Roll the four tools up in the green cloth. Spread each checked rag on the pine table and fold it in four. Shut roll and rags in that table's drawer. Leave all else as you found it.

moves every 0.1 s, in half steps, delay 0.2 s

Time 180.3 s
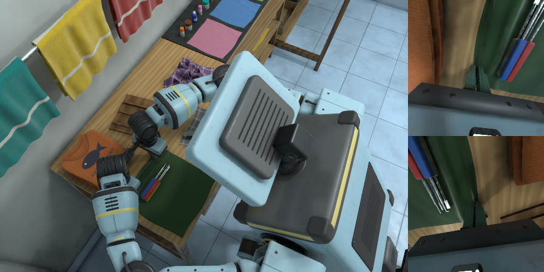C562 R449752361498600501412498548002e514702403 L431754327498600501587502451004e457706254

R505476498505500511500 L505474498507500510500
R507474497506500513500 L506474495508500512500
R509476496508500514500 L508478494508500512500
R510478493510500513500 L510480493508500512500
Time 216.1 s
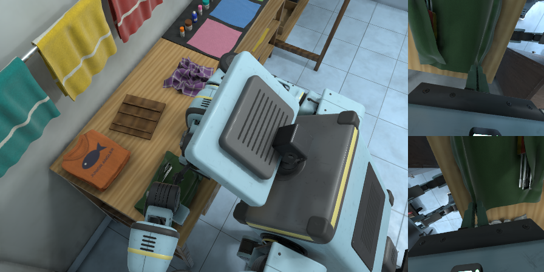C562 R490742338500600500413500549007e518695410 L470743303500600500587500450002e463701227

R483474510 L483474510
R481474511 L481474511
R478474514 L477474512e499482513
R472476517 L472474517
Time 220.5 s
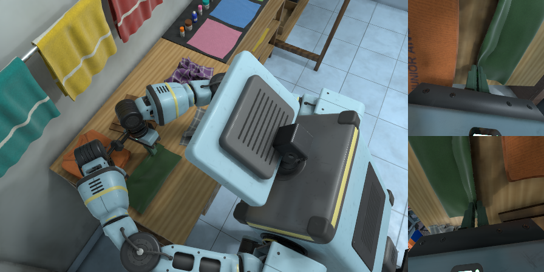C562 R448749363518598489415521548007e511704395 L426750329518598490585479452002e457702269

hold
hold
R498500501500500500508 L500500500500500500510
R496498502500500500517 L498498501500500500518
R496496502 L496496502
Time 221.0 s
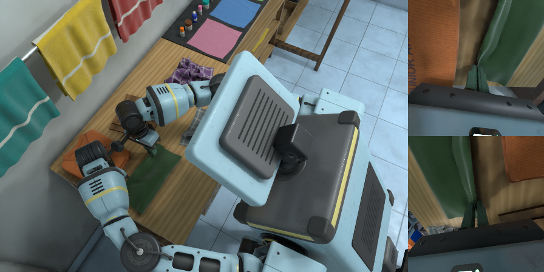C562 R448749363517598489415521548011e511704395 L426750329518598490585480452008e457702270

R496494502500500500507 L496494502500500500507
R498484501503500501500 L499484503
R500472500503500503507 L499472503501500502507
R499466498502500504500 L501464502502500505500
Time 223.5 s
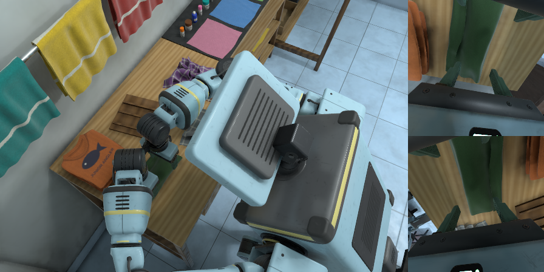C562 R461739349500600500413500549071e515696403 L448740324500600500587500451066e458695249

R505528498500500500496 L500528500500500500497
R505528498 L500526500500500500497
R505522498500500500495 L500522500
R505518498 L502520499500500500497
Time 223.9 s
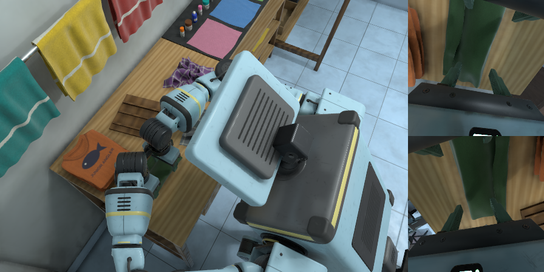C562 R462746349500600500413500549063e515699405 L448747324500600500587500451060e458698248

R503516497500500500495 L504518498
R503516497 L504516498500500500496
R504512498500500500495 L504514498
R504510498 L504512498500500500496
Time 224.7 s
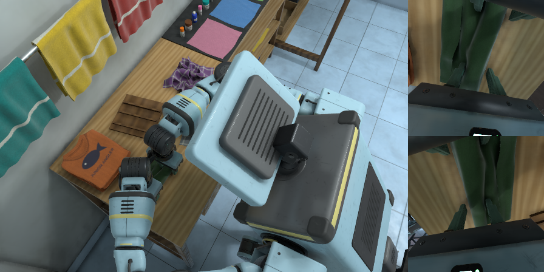C562 R463751348500600500413500549044e515702405 L449753324500600500587500451049e458701248

hold
R500500500500500500495 L500500500500500500495
hold
R498500501 L500500500500500500497
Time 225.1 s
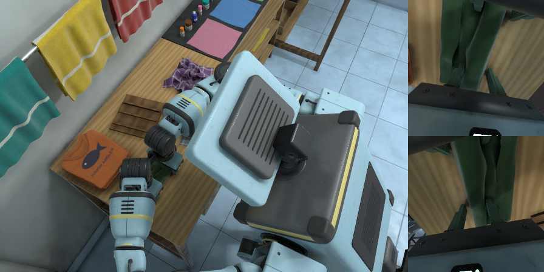C562 R464752348500600500413500549039e514702405 L449753324500600500587500451049e458701248

hold
hold
hold
R500500500500500500497
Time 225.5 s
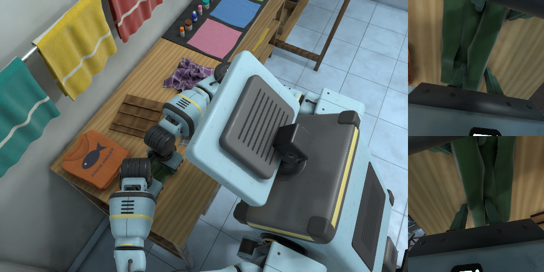C562 R463752348500600500413500549039e514702405 L449753324500600500587500451041e458701248

hold
hold
hold
hold
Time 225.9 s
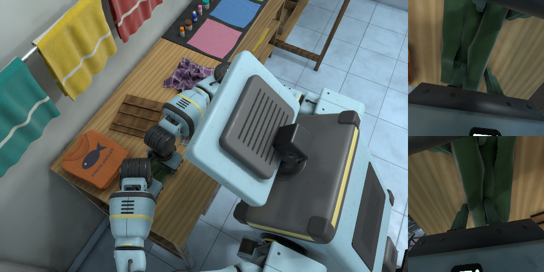C562 R463752348500600500413500549036e514702405 L449753324500600500587500451041e458701248

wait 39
R500500500500500500495 L500500500500500500495
hold
R498500501500500500495 L500502500500500500495
L498502501500500500495
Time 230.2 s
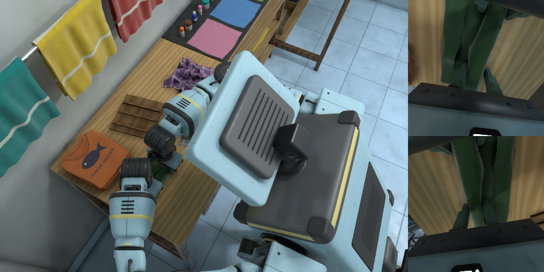C562 R463752348500600500413500549031e514702405 L449753324500600500587500451036e458701248

R500502500500500500497 L498500501500500500495
R500502500
L500502500500500500495
hold
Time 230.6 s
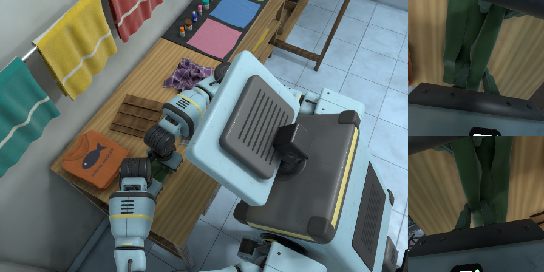C562 R463752348500600500413500550024e514702405 L449753324500600500587500450028e458701248

hold
L499504498500498500500
L499502498500498500496
hold
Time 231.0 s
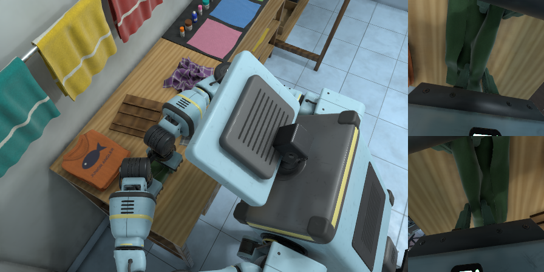C562 R463752348500600500413500550024e514702405 L449753324500600500587500450026e458701247

hold
hold
L500504500
hold
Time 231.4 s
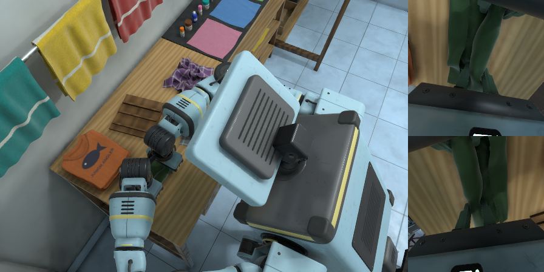C562 R463752348500600500413500549024e514702405 L449753324500600500587500450026e458701247

hold
hold
hold
hold
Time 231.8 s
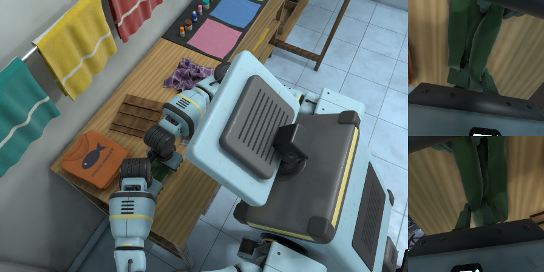C562 R463752348500600500413500550024e514702405 L449753324500600500587500451026e458701247

hold
hold
hold
hold
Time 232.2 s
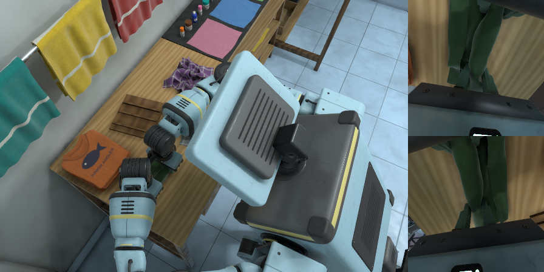C562 R463752348500600500413500550024e514702405 L449753324500600500587500451026e458701247

hold
hold
hold
hold
hold
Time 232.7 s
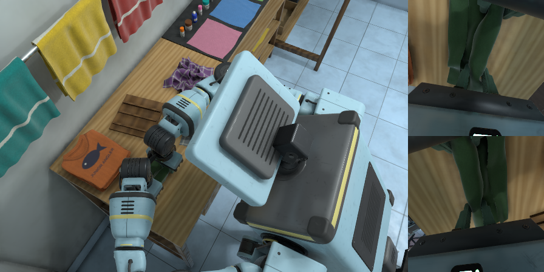C562 R463752348500600500413500549024e514702405 L449753324500600500587500451026e458701247

hold
hold
hold
R500500500500500500497 L498502501500500500495
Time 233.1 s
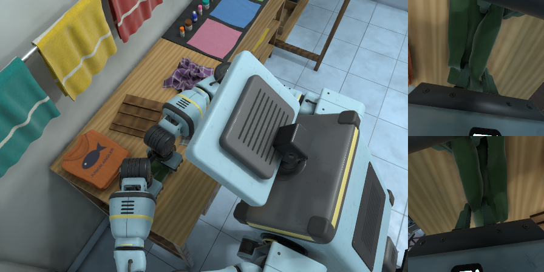C562 R463752348500600500413500549024e514702405 L449753324500600500587500451026e458701247

hold
R500500500500500500497 L500502500500498500505
Le501494497
Re499492498 L500500500
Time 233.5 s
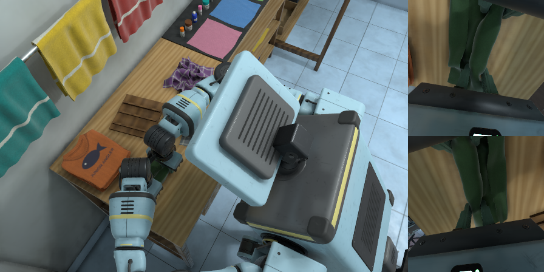C562 R463752348500600500413500550021e514702405 L449753324500600500587500450026e458701247

R502496499 L500496500500500500500
R502490499 L500490500
R502480499 L500482500
R502474499 L502474499500500500505
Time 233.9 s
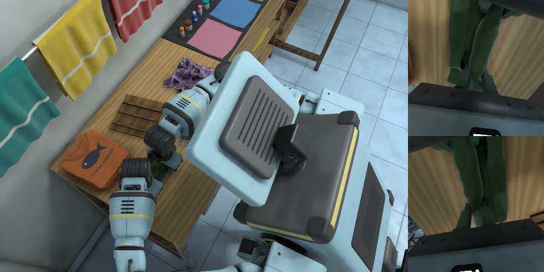C562 R463751348500600500413500550021e515701405 L449752324500600500587500450026e458700247

R503466497 L501466497
R503462497 L503460497
R504460498 L504458498
R505460498e501490497 L504458498e504474500
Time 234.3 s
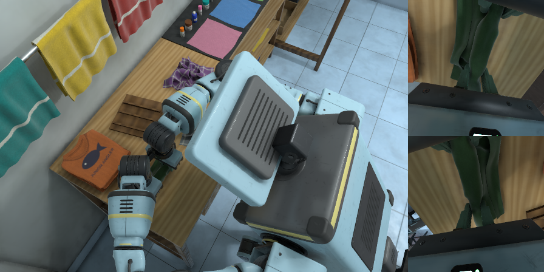C562 R464745348499600500413500550021e515697405 L449746323500600500587499450026e458698247

R504462498e502476495 L504462498
R504466498 L504466498
R504472498 L504474498
R502482499 L502482499
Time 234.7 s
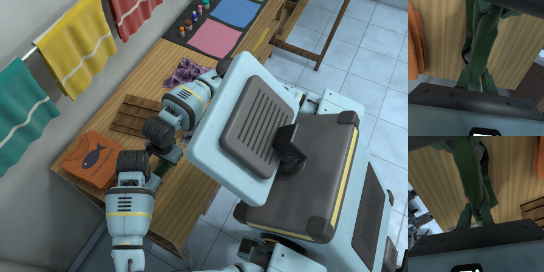C562 R465736347499600500413500550021e516693404 L450737323500600500587500450025e459693247

R500490500 L500492500
hold
L500500500
hold
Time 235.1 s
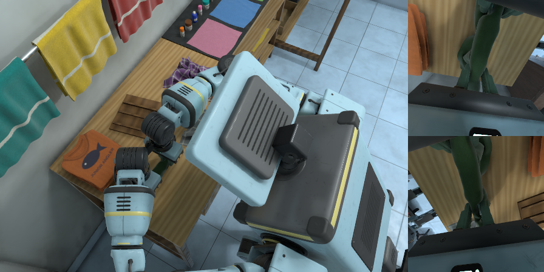C562 R465733347499600500413500550021e516692403 L450734323501600500587500450025e459692247

hold
hold
hold
hold
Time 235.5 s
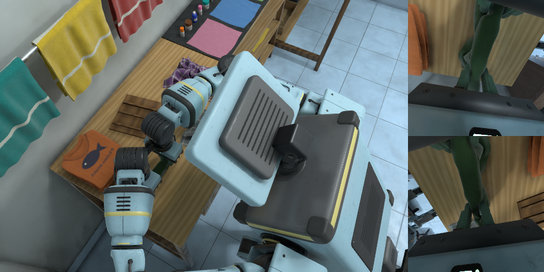C562 R465733347499600500413500550021e516692403 L450734323500600500587499450025e459692247

hold
hold
hold
hold
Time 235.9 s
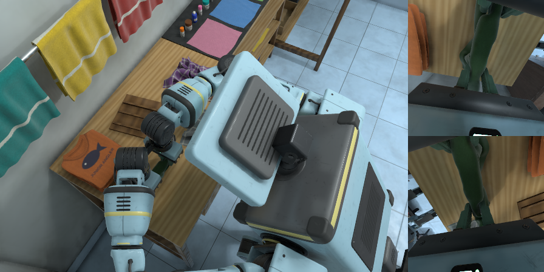C562 R465733347499600500413500550021e516692404 L450734323500600500587500450026e459692247

hold
hold
hold
hold
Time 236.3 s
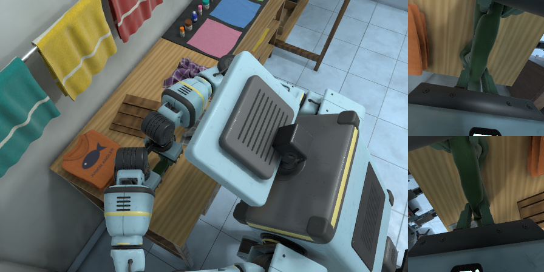C562 R465733347499600500413500550021e516692404 L450734323500600500587499450025e459692247

hold
hold
hold
hold
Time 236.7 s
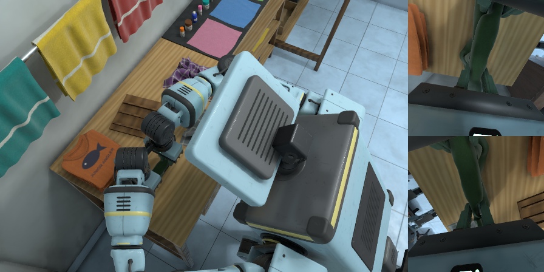C562 R465733347499600500413500550021e516692403 L450734323500600500587499450025e459692248

hold
hold
hold
hold
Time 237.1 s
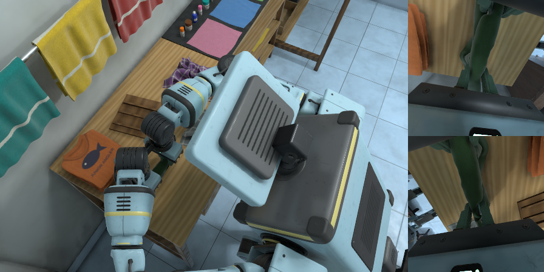C562 R465733347499600500413500550021e516692403 L450734323500600500587499450025e459692248

hold
hold
hold
hold
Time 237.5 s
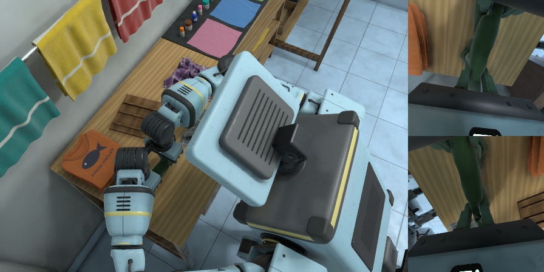C562 R465733347499600500413500550021e516692403 L450734323500600500587499450025e459692248

hold
hold
hold
hold
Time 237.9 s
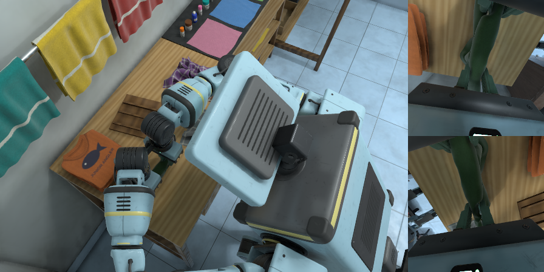C562 R465733347499600500413500550021e516692403 L450734323500600500587500450025e459692248

hold
hold
hold
hold
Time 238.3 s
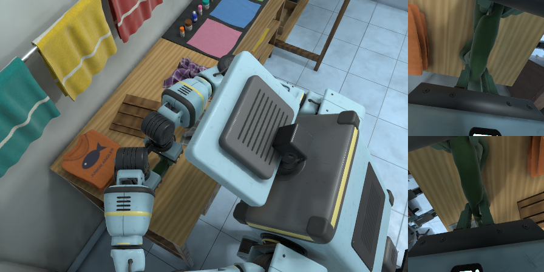C562 R465733347499600500413499550019e516692403 L450734323500600500587500450026e459692248

hold
hold
hold
hold
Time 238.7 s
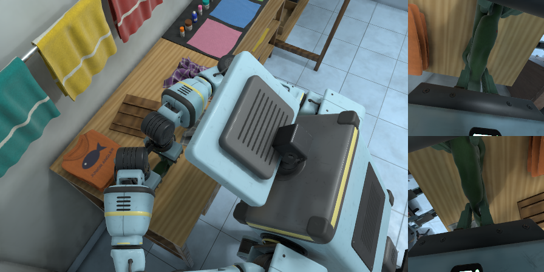C562 R465733347499600500413500550019e516692403 L450734323500600500587500450025e459692248

hold
hold
hold
hold
